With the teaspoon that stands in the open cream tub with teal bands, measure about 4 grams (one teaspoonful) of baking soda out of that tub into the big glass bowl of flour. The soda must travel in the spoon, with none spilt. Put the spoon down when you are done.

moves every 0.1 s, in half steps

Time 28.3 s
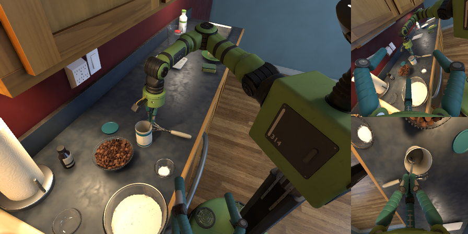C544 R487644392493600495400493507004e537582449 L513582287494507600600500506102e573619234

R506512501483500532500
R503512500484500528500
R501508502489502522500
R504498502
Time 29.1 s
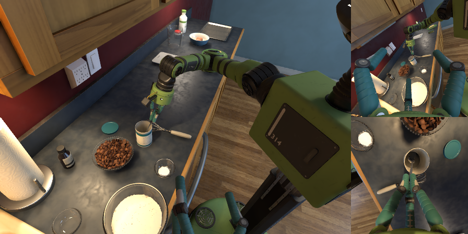C544 R488643394476596484403476503004e548606452 L514582287494507600600500506102e573619234

R485478520510458484500
R480484519513452484500
R474488516516452485500
R476502512515458487500
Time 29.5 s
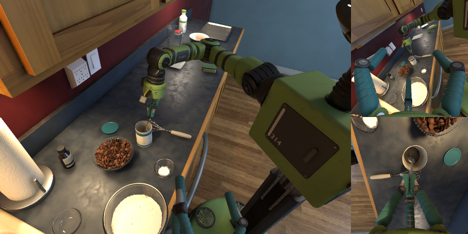C544 R485640398491599487404487474004e541592452 L514582287494507600600500506102e573619234

R479514506515468490500
R487522500512482493500
R492522496509492495500
R496516495505498496500
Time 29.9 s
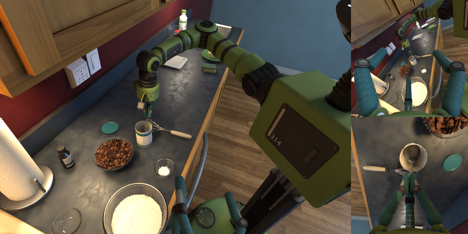C544 R482643398498600495409496459004e535576447 L513582287494507600600500506102e573619234

hold
hold
hold
hold
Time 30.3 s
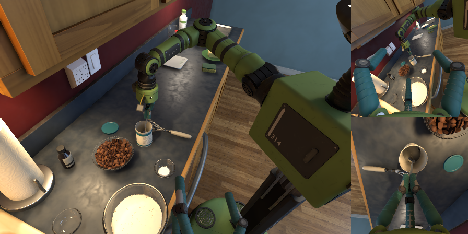C544 R481644398499600495409497459004e533575446 L513582287494507600600500506102e573619234

hold
hold
hold
hold
R503502503492500506500
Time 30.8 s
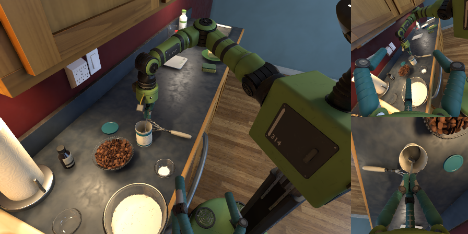C544 R481644398498600495409497459004e534575446 L513582287494507600600500506102e573619234

R504504505483500511500
R504508505474500516500
R505510503473500517500
R506514501473508517500
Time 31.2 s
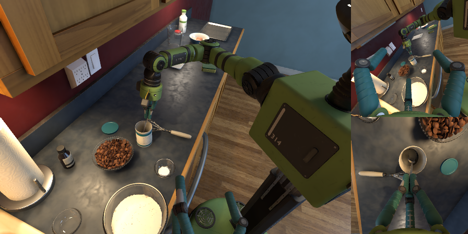C544 R482645399488597480410481461004e542597452 L514581287494507600600500506102e573619234

R510516497474516519500
R512516493478522518500
R514514491480524516500
R508510494486520511500
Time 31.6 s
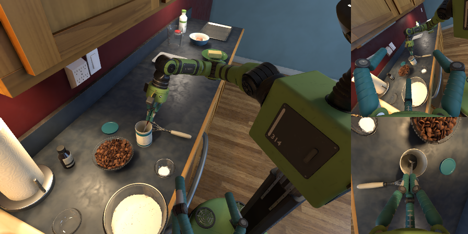C544 R484648397474591469409466477004e554617450 L514582287494507600600500506102e573619234

R503506495491514508500
R505498496491512508500
R512492498488516510500
R521488506484512515500
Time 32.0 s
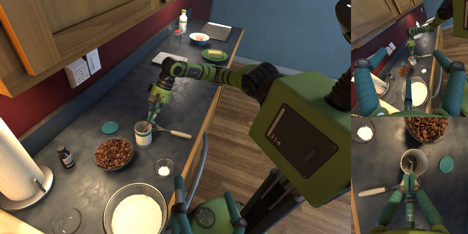C544 R485648397466587465409460488004e560623449 L513582287494507600600500506102e573619234

R524484514481506521500
R525486521476502525500
R523490522473500527500
R522498523470500530500
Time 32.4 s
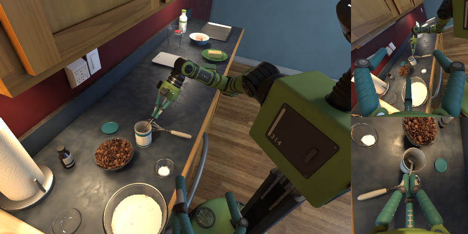C544 R490645401452575454417445496004e575634443 L514582287494507600600500506102e573619234

R523502522468500534500
R523508522465502536500
R522512521465500539500
R520518518466500538500
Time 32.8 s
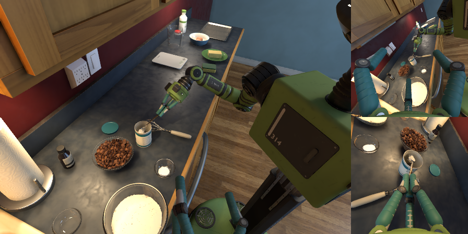C544 R494646404439553441430429509004e592644430 L514582287494507600600500506102e573619234

R517520517465500536500
R515514516467500535500
R515506516468500534500
R514498514473500530500
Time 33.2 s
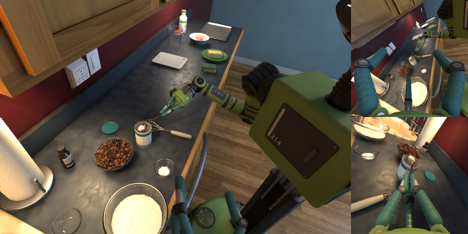C544 R498649408429522433449418527004e599651416 L513582287494507600600500506102e573619234

R513490513476500527500
R510486510481500521500
R507482505486500514500
R503482503
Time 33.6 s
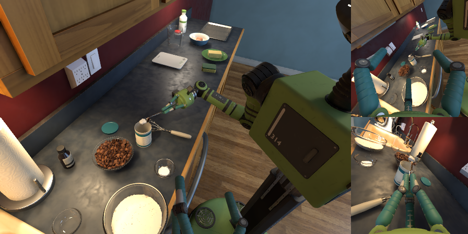C544 R499646409427505431460416537004e599654410 L513582287494507600600500506102e573619234

R500484500495500504500
R500490500
hold
hold
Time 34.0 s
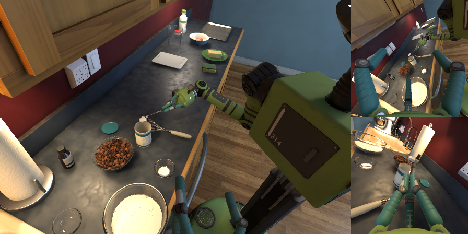C544 R499645409427503431461416538004e598654410 L513582287494507600600500506102e573619234

hold
hold
hold
R499494493500498500500
R498490481498494501500
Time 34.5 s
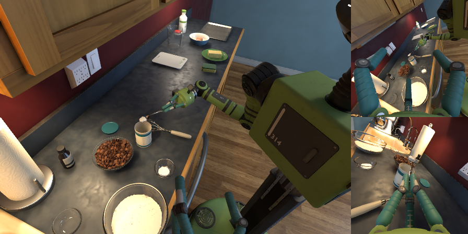C544 R499645409427503431461416538004e598654410 L513582287494507600600500506102e573619234

R495484465497490503500
R494482451497486505500
R492478434497482505500
R491478420495480504500
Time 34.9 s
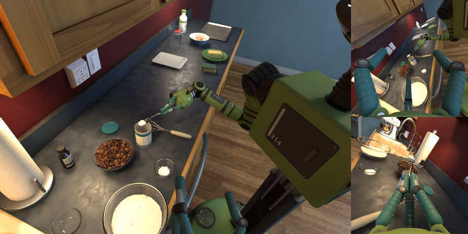C544 R498641401433500425460416536004e596655410 L513582287494507600600500506102e573619234

R490476405495478504500
R489478395497476503500
R490482390498474501500
R490488387500474500500
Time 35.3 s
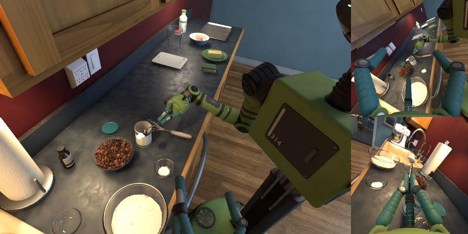C544 R496637382445498416456416531004e591657408 L514582287494507600600500506102e573619234

R489494385502474499500
R487498384503474497500
R486496385512474495500e441510494
R487490389521476491500e425504507
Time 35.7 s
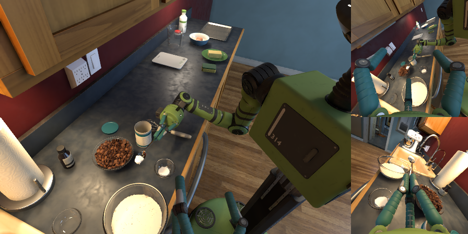C544 R494637361460500408450416522004e582659406 L514582287494507600600500506102e573619234

R486488398531478487500e411496521
R488492409536482481500e406488528
R493508428532494463500e418484520
R498524444526506440500e435488509
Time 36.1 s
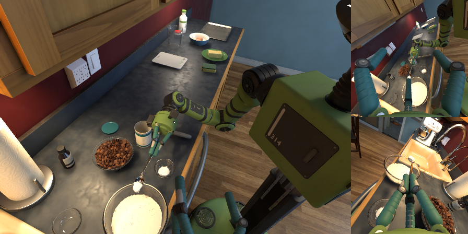C544 R491635345472520406441419501004e566657410 L513582287494507600600500506102e573619234

R503528459516518422500e449492498
R502520467509528413500e450496487
R501510473505534411500e454498478
R499506477502540411500e455498470
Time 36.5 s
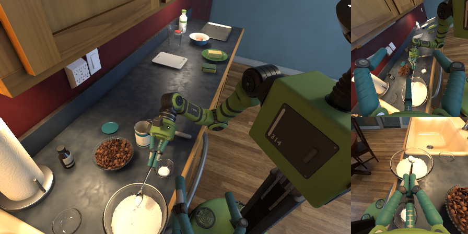C544 R492639337477543413407462506004e557656408 L514582287494507600600500506102e573619234

R498500478500544412500e457498463
R498498478499546413500e456498456
R496494480500550415500e455496451
R495492478501552416500e452492454
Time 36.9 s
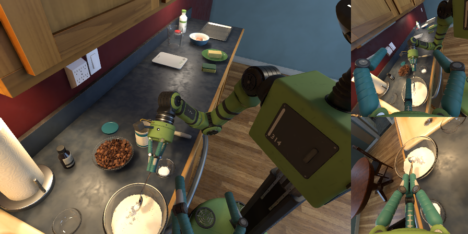C544 R491639333480555419407516533004e549656400 L513582287494507600600500506102e573619234

R494486479502556421500e443478484
R491486479504558422500e437468505
R490484482504554432500e434460520
R491484486504548442500e439458524
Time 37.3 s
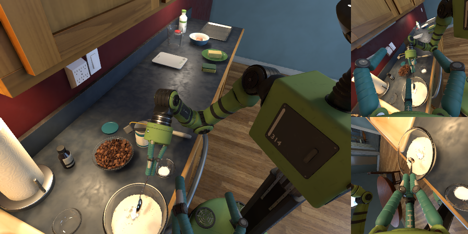C544 R490637329482566427441553561004e538651399 L513582287494507600600500506102e573619234

R495490491502530465500e460468520
hold
R500498497499504496500
hold
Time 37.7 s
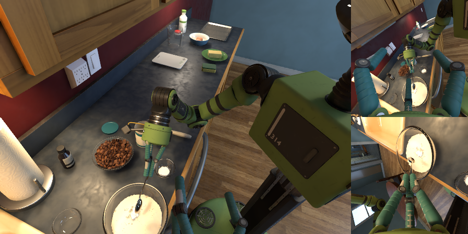C544 R489636328483569430459560569004e533647402 L513582287494507600600500506102e573619234

hold
R503476495509510495500e464472504
R505450491521520491500e424436502
R504422499533532486500e388392493
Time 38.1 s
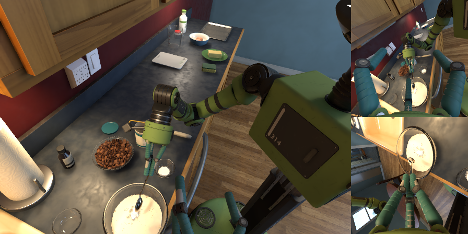C544 R489633327482571432463559572004e527642402 L513582287494507600600500506102e573619234

R500410516542540481500e381362487
R494410546545546479500e395346498
R489422571545548479500e422334531
R484440594542546481500e454340561
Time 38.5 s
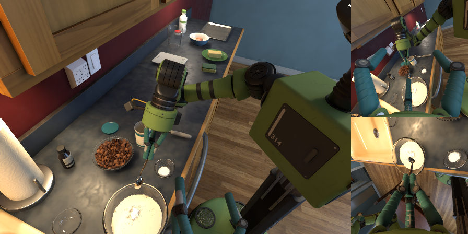C544 R489616333477590463493537593004e508616402 L513582287494507600600500506102e573619234

R482454605539542481500e481354572
R479470610534538482500e505376579
R478482611533534483500e517400571
R474498614533532486500e524420568
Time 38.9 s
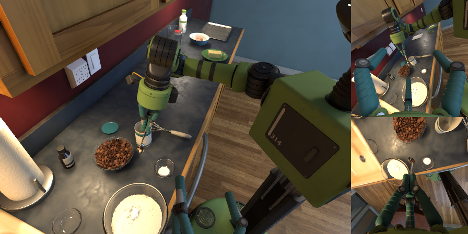C544 R486610350481597487518516597004e507592416 L514581287494507600600500506102e573619234

R473508612531532487500e530436558 Le500498500
R471522609531532487500e529448548
R473538602530530486500e524466535
R475556580527526488500e516482523
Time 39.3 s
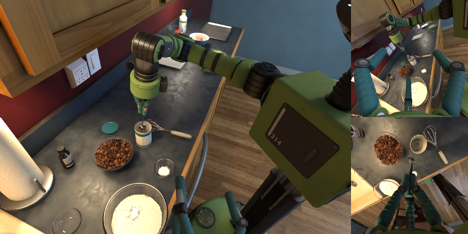C544 R481613373491599512540492591004e512582425 L514582287494507600600500506102e573619234

R479570556524522491500e508490509
R486580530515514496500e503500503
R493584514e504514507
R500586503502502499500e502526506
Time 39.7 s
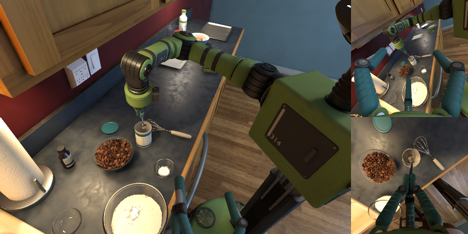C544 R478627380497597523549481585004e513582427 L513581287494507600600500506102e573619234

R501586502500500500500e502528506
R501576502e501522502
R500562500
R500544500
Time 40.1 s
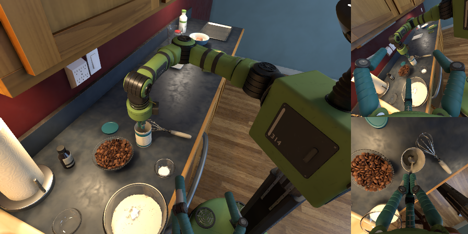C544 R478642380498597524549481585004e513586428 L513582287494507600600500506102e573619234

R500528500
R500514500
hold
hold
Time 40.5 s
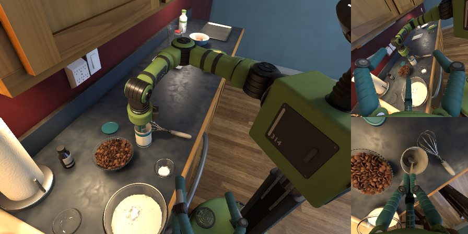C544 R478645380497597523549481585004e513587428 L514582287494507600600500506102e573619234

hold
hold
hold
hold
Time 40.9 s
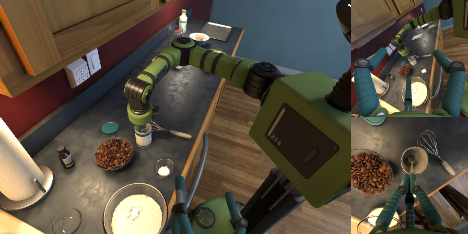C544 R478645380497597523549481585004e513587428 L513582287494507600600500506102e573619234

hold
hold
R500500500500500500525
R500498500500500500530
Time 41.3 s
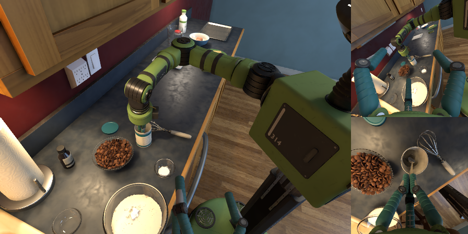C544 R478645380497597523549481585004e513587428 L513582287494507600600500506102e573619234

R502486499
R502470496
R502444490
R501422486500500500530
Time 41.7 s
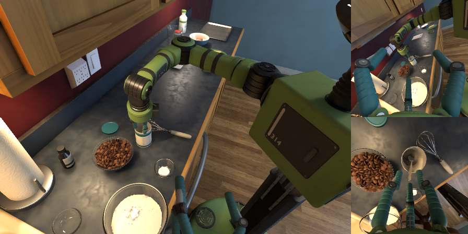C544 R478641380497597523549481585036e513586428 L513582287494507600600500506102e573619234

R500400482
R502388480502500499540e491446479
R503388482502500499537e495428478
R503396485e501420479
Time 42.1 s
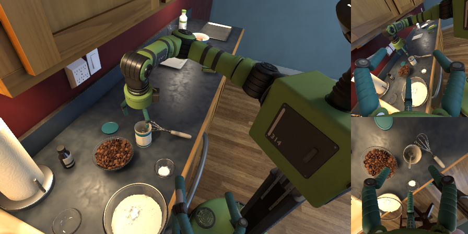C544 R478621376497597523549481585098e512577424 L513582287494507600600500506102e573619234

R501420489e504434483
R499446493e505450488
R500474497
hold
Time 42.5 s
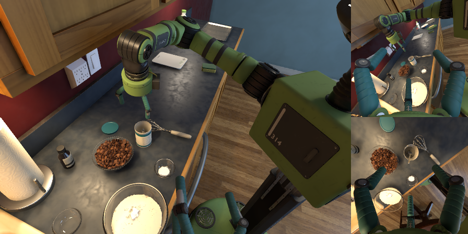C544 R478609375497597524549481585102e512567422 L514581287494507600600500506102e573619234

hold
hold
hold
hold
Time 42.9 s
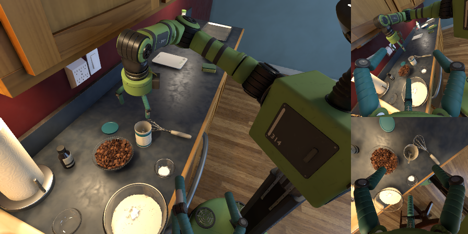C544 R478609375498597524549480585102e512567422 L513582287494507600600500506102e573619234

hold
hold
hold
hold
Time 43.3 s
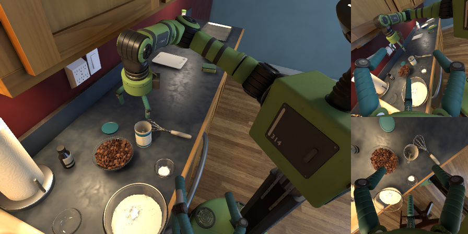C544 R478609375498597524549480585102e512567422 L513582287494507600600500506102e573619234

hold
